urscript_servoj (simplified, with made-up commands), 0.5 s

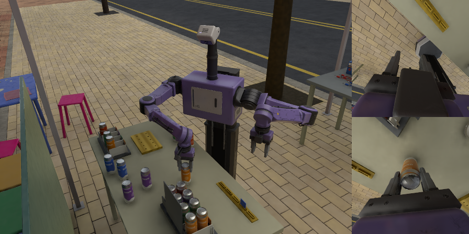R joints 89 7 84 79 58 101 23, 490 56 100, 0 0 -100, 31 -95 0, 49. L joints 146 100 52 129 -30 -141 84, 350 391 227, 0 0 -100, -6 -100 0, 53. Torso joints 738. Base. Camera 1459 656 1057, -73 -48 -49, -52 85 -6
right: servoj([1.5454, 0.1212, 1.4744, 1.3825, 1.0162, 1.7683, 0.3981])
right: rq_move(122)
left: servoj([2.5566, 1.7465, 0.9149, 2.2489, -0.5214, -2.4695, 1.4713])
left: rq_move(112)
set_torso([0.738])
set_base([0.000, 0.000, 0.0000])

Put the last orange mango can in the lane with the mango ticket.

right: servoj([1.5924, 0.1298, 1.4894, 1.3981, 1.0381, 1.8089, 0.3784])
right: rq_move(144)
left: servoj([2.5560, 1.7485, 0.9170, 2.2509, -0.5194, -2.4723, 1.4739])
set_base([0.000, 0.000, 0.0003])
